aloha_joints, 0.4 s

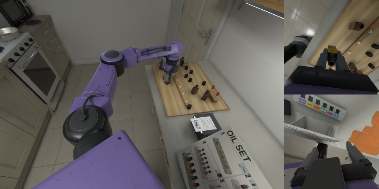R joints 162 76 57 130 1 -140 109, 311 -280 1242, 0 0 -100, 0 -100 0, 94. L joints 88 57 87 68 -58 -102 -50, 589 434 998, 1 0 -100, 100 -5 1, 29. Torso joints 827. Base. Head 53 50. Camera 97 62 1538, 39 51 -77, 80 -60 0
[1.531, 0.987, 1.524, 1.190, -1.011, -1.783, -0.868, 0.31, 2.832, 1.331, 0.998, 2.269, 0.013, -2.444, 1.906, 1.00, 0.827, 0.000, 0.000, 0.000, 0.926, 0.872]

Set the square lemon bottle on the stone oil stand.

[1.692, 1.108, 1.433, 1.397, -0.918, -1.878, -0.193, 0.21, 2.833, 1.330, 0.999, 2.267, 0.016, -2.445, 1.907, 1.00, 0.826, 0.000, 0.000, 0.000, 0.925, 0.872]
